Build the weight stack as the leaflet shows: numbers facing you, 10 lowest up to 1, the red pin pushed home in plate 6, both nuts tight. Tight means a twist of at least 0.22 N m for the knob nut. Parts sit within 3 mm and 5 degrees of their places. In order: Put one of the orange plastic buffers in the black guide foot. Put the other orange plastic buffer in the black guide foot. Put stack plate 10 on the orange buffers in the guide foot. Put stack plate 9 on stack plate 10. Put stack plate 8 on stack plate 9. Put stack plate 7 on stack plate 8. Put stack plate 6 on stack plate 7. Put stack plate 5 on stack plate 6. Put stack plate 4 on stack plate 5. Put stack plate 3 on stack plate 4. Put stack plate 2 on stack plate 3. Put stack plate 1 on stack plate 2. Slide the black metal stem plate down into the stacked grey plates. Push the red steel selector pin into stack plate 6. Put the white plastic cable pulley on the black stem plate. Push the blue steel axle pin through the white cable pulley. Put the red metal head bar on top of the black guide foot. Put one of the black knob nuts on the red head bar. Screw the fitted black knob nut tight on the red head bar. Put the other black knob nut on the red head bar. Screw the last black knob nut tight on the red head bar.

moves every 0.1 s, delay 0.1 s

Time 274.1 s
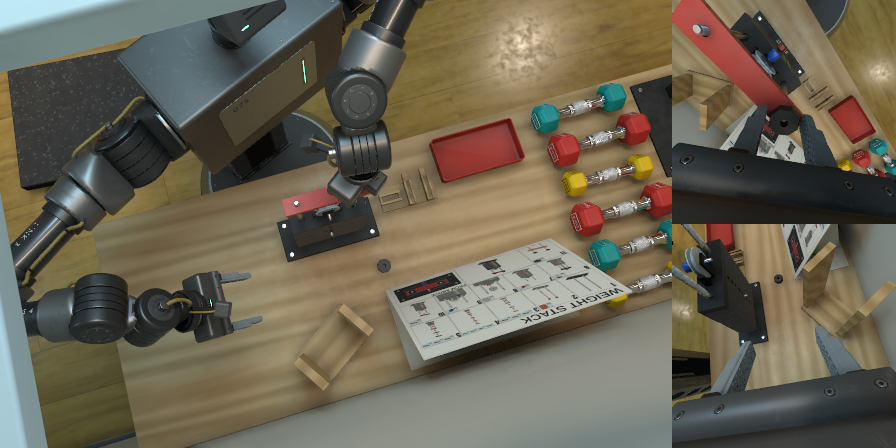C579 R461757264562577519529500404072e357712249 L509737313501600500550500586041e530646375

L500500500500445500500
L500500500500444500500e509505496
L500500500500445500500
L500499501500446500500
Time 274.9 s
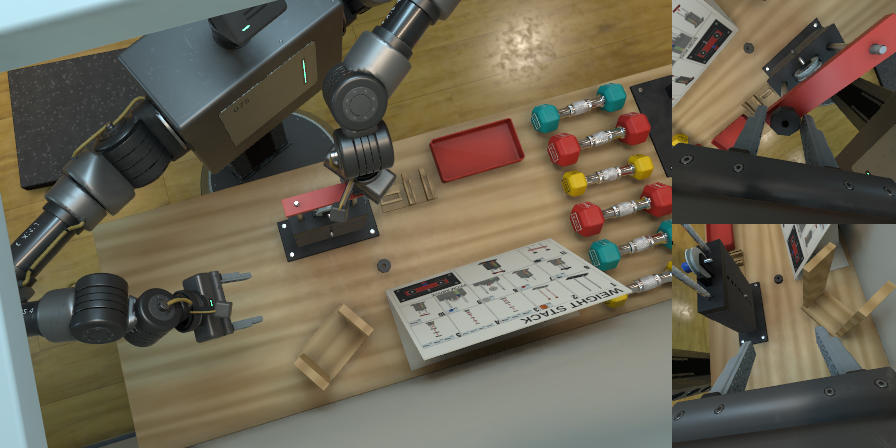C579 R462757264562577519529500404072e356712250 L509737313500600501414499551041e539651370

L500500500500444500500
L500500500500445500500
L500500500500445500500e507506495
L500500500500445500500
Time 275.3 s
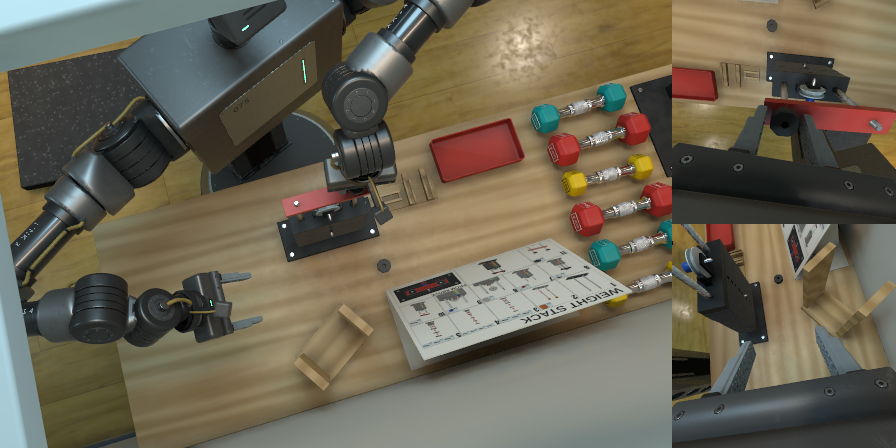C579 R462757264562577519529500404072e356712250 L509737313499600500403499475041e543653368

L500500500500445500500
L500500501500444500500
L500500501500445500500e504505495
L500500500501445500500
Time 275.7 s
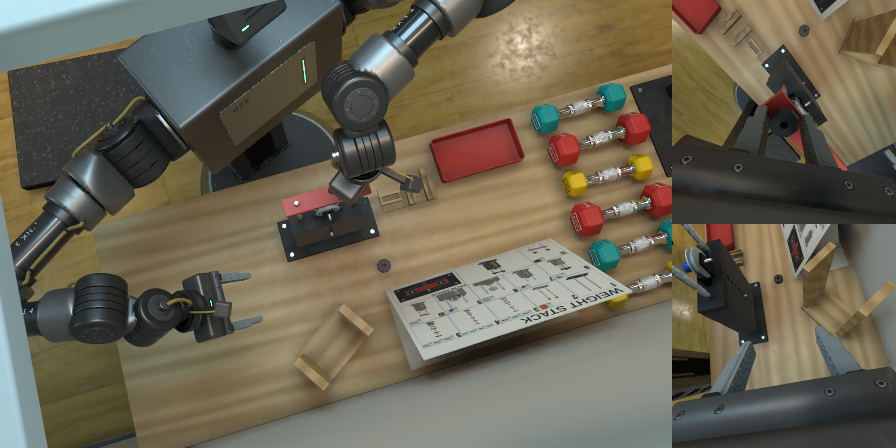C579 R462757264562577519529500404072e356712250 L509737313499600500450499413041e546656366

L500500500501445500500
L500500500500445500500
L500500500500445500500e504505495
L500500500500445500500e501502497
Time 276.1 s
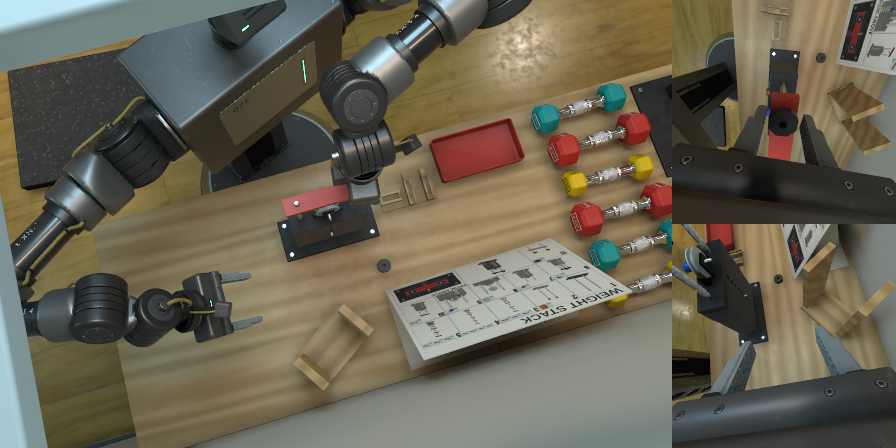C579 R462757264562577519529500404072e357712249 L509737312499600499526500403041e549659363

L500500501500445500500e497498501
L500500501500445500500
L500500501500445500500e501503497
L500500500500448500500e500502498
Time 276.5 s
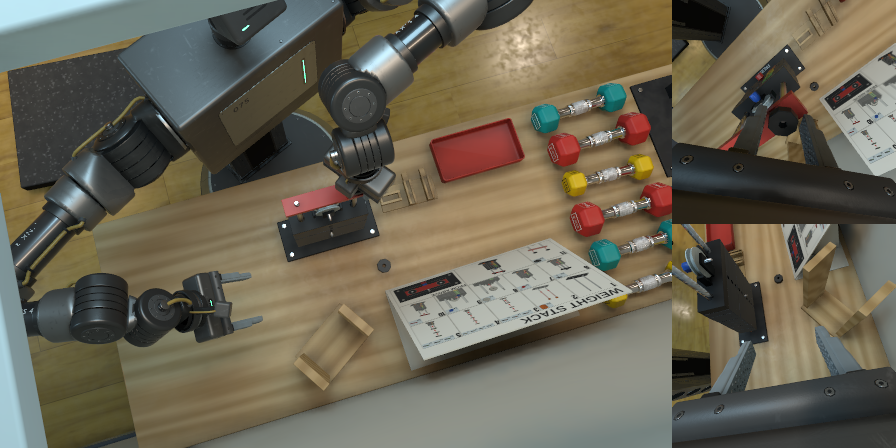C579 R461757264562577519529500404072e357712249 L509737313500600499586500450041e549659363

L501500499500467500500
L500500500500486500500
hold
L500500501500500500460
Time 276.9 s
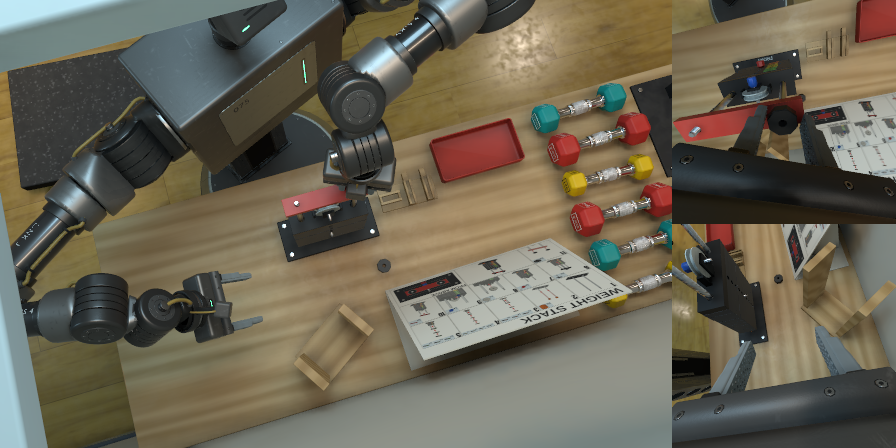C579 R462757264562577519529500404072e357712250 L509737313500600499599500487041e549660362

hold
hold
hold
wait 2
L501500500500522500500e497495504
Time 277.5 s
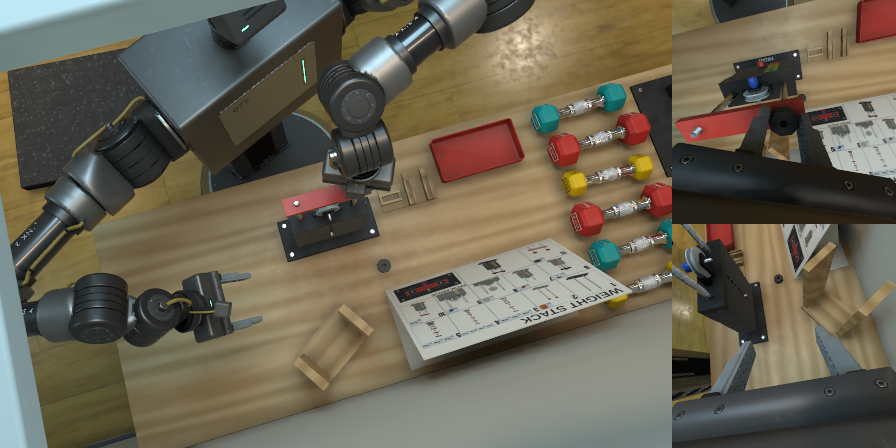C579 R461757264562577519529500404072e356712250 L508737313500600499599500487033e549660362

L501500500500544500500
L501500500500555500500
L501500500500556500500
L501500500500555500500e494492507
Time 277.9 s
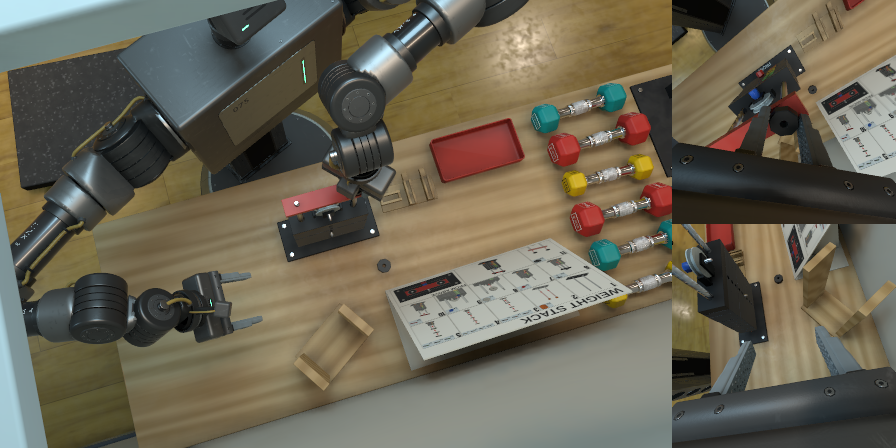C579 R461757264562577518529500404072e356712250 L508737313500600499581500442033e548658364

L501500500500556500500
L502500500500555500500
L502500500500555500500
L502500500500555500500e491492507
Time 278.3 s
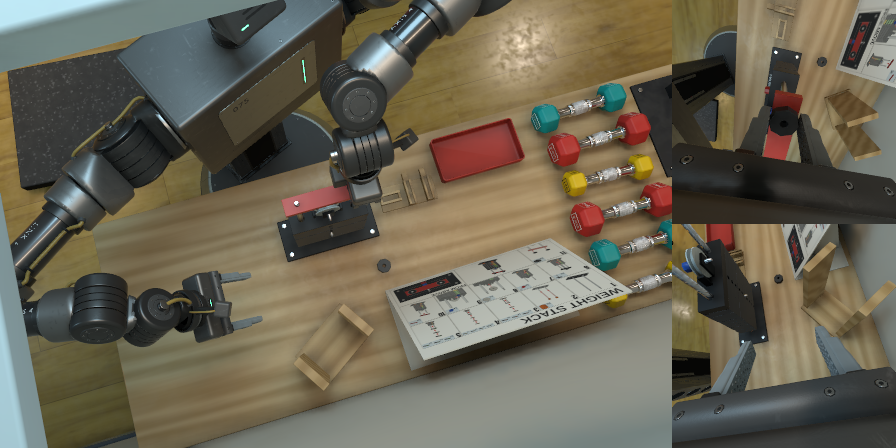C579 R461757264562577519529500404072e357712249 L508737313499600500517500401033e546656366

L502500500500555500500
L502500500500556500500
L502500500500555500500
L502500500499555500500e490492506
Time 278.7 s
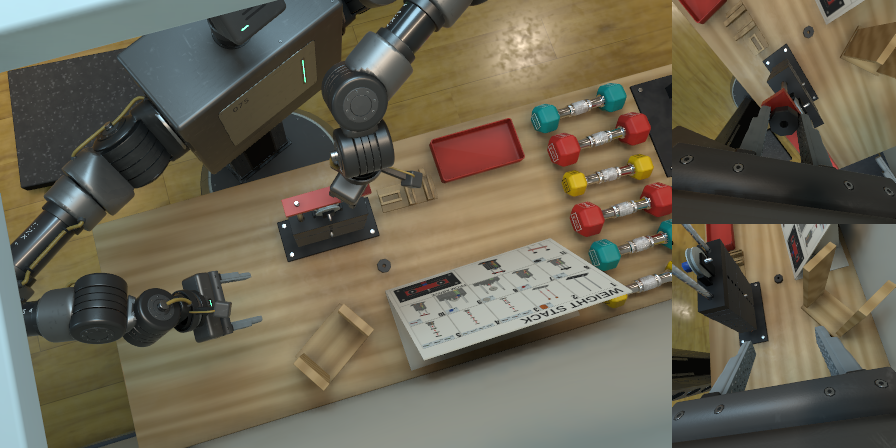C579 R461757264562577519529500404072e356712250 L508737313499600500442500419033e542653368

L501500500499555500500
L501500500499556500500
L501500500500556500500
L501500500500555500500e489493506
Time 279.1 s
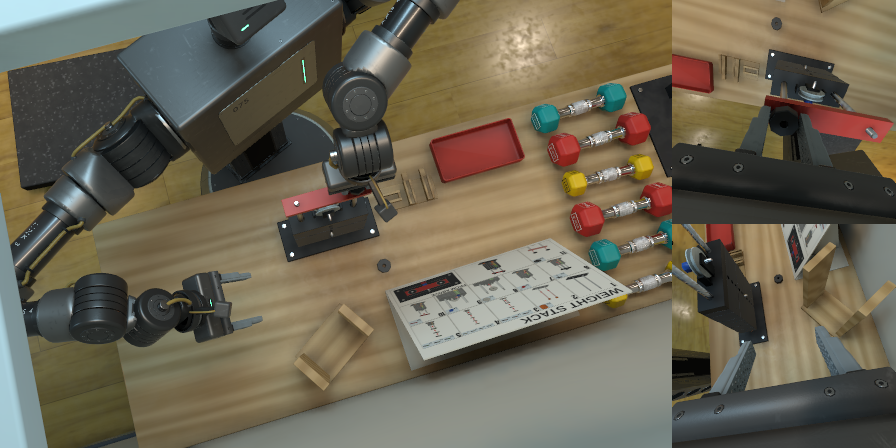C579 R461757264562577519529500404072e357712249 L508737313499600501401500483033e539650371

L501500500500555500500
L501500500500555500500
L501500500500555500500
L501500500500556500500e488494506
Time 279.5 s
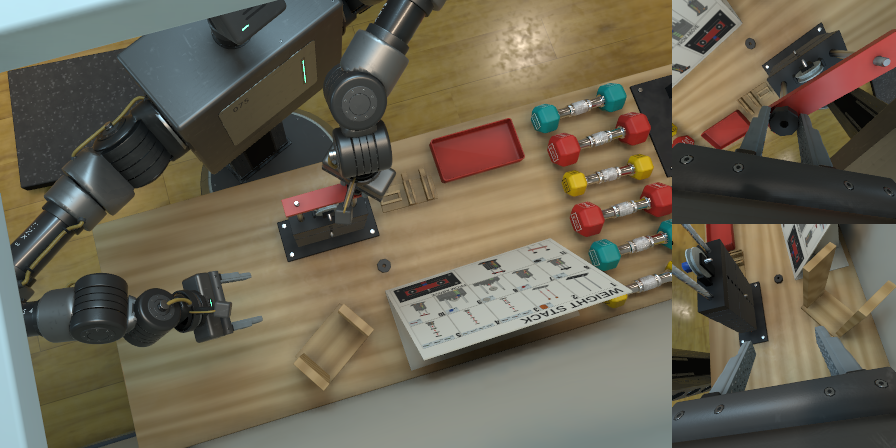C579 R461757264562577519529500404072e357712249 L508737313500600501418500558033e534648372

L501500500500556500500e493497504
L501500500500555500500
L501500500500555500500e499499501
L501500500500556500500e502500499
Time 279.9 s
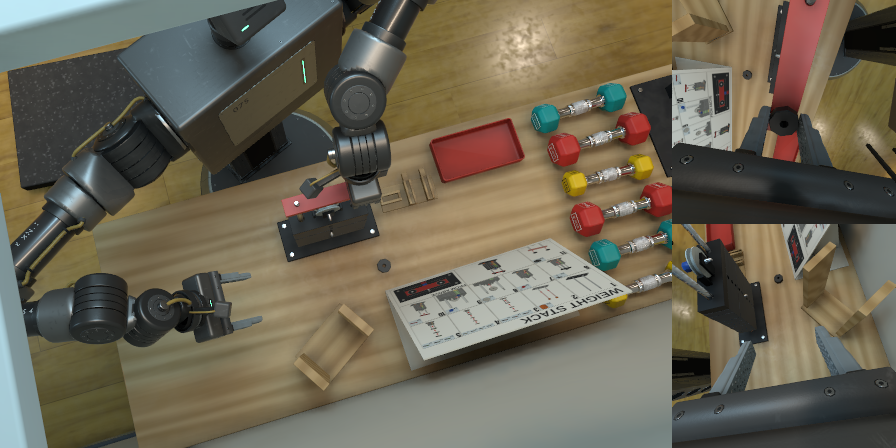C579 R461757264562577519529500404072e356712250 L508737313501600500483500599033e531646374

L501500500500555500500
L501500500500555500500
L501500500500552500510
L501500500500534500508
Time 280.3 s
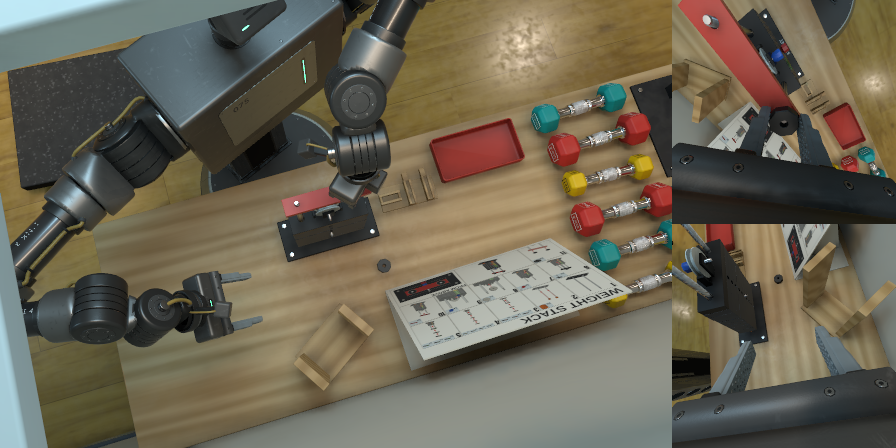C579 R462757264562577519529500404072e357712249 L508737313501600500558500582033e531646374

hold
L501500500500502500500
L500500500500496500500
L500500500500478500500
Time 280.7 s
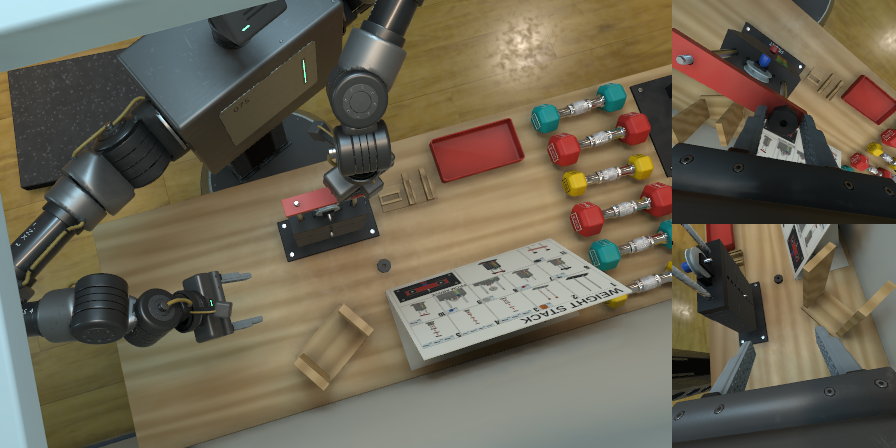C579 R462757264562577519529500404072e357712249 L509737313501600500579500561041e529645375

L500500500500457500500
L500500500500445500500e509504496
L500500500500443500500
L500500501500443500500
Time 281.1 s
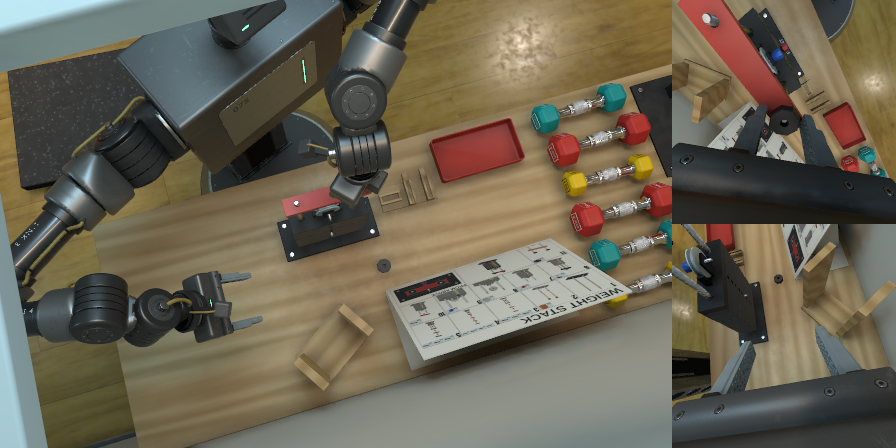C579 R462757264562577519529500404072e357712249 L509737313501600500541500591041e532646374

L500500501500443500500
L500500500500443500500e509506496
L500500500500443500500
L500500500500444500500
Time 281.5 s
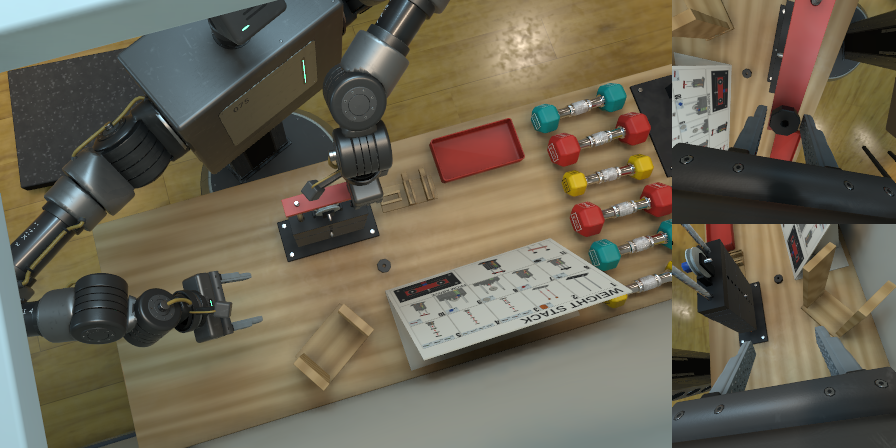C579 R462757264562577519529500404072e356712249 L509737313500600501461500592041e536649371

L500500500500443500500
L500500500500443500500e509505495
L500500500500444500500
L500500501500443500500
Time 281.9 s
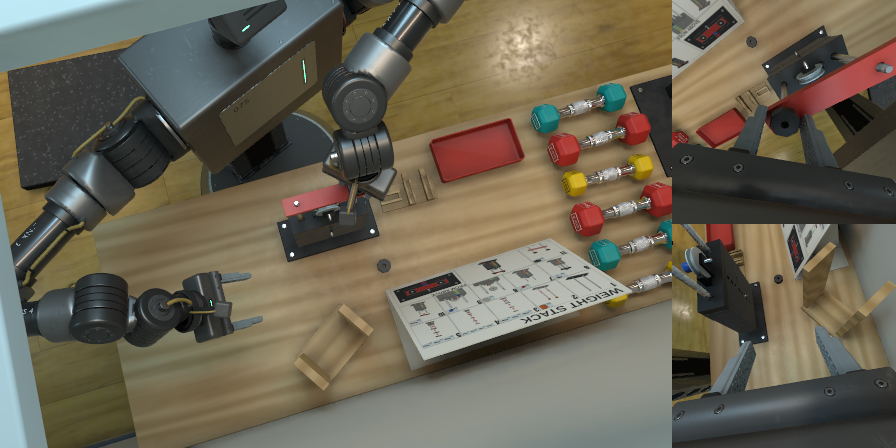C579 R462757264562577519529500404072e356712250 L509737313500600501407499536041e540652369

L500500501500443500500
L500500500500443500500e507506495
L500500500500443500500
L500500500500443499500
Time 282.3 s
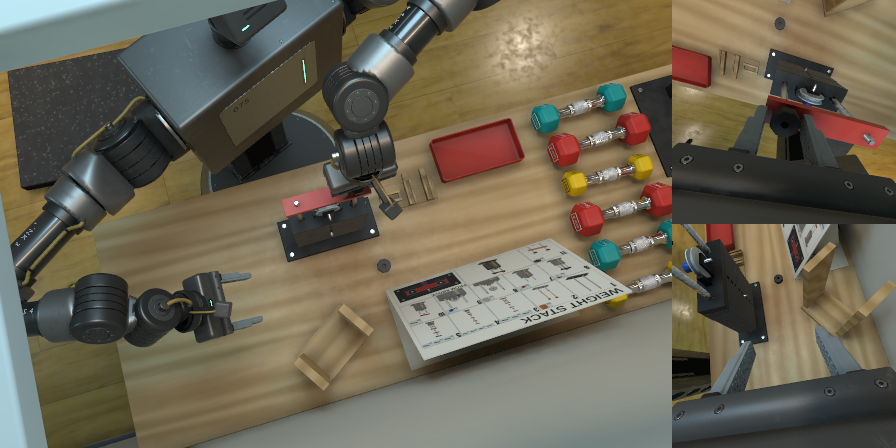C579 R462757264562577519529500404072e356712249 L509737313499600500410499457041e544655367

L500500500500443500500
L500500500500443500500e505506495
L500500500500443500500
L500500500500444500500
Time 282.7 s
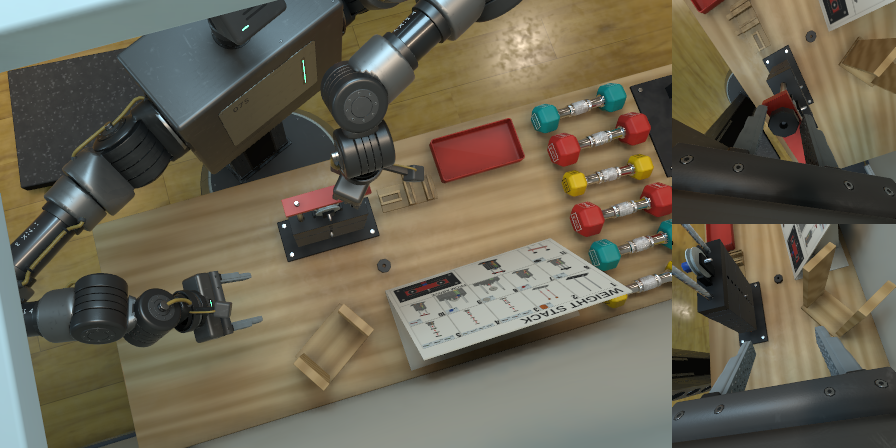C579 R462757264562577519529500404072e356712249 L509737313499600499470499405041e547657365

L500500501500443500500
L500500500500443500500e502504497
L500500500500442500500e497498502
L500499500500444500500
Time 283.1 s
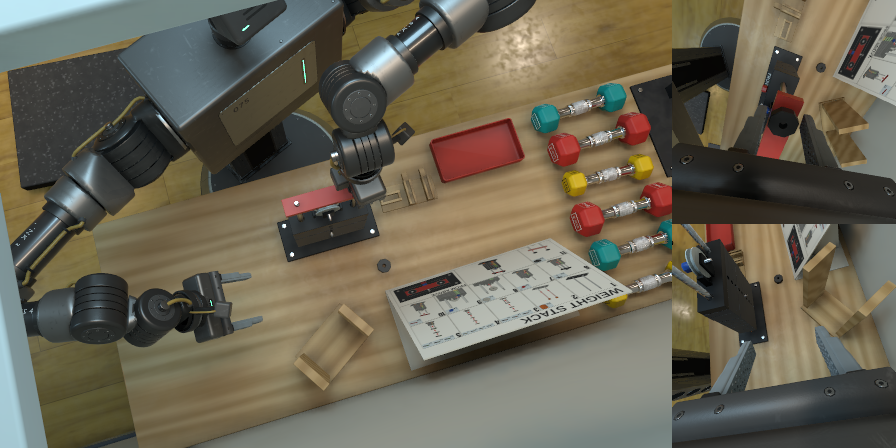C579 R462757264562577519529500404072e356712249 L509738313500600499548499412041e549660363

L500499501500447500500e502502498
L500500501500465501500
hold
hold
